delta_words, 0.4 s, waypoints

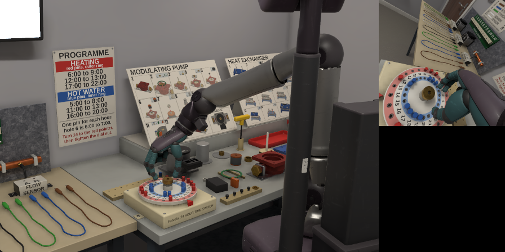R -63 499 1204, 0 100 0, -98 0 -18, 42, tips 15 17 125, 23 75 126, 6 74 125, -10 40 66, -21 39 60. Base. Camera 585, 0 28 96, 100 -1 0

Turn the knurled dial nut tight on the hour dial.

R near 54 tipaway 0 open 1t500500500i500501500m500502500r500500500l499500500 B500500500
